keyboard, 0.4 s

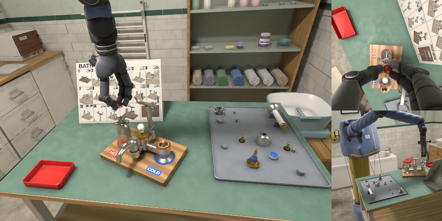R -189 335 594, -1 100 1, 50 0 87, 13, tips 0 -19 176, 15 16 177, -15 17 177. Base. Camera 552, -3 54 84, 100 6 0

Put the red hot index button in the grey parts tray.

> d64 r56 s6 q1 x13
